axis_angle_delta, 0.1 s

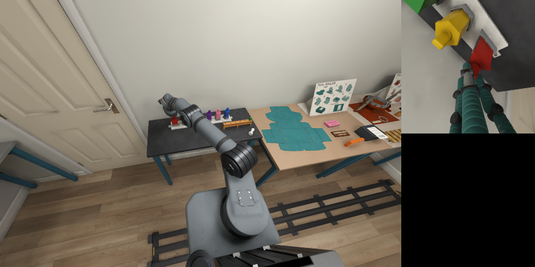R 819 246 128, 52 2 -85, -85 -3 -52, 22. Base. Head -9 52. Camera 14 156 882, 61 -10 -79, -16 -99 0

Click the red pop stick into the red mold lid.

position: -0.1 -0.1 -0.1; rotation: 0.14 0.88 -0.45 0.6; gripper: 3.1
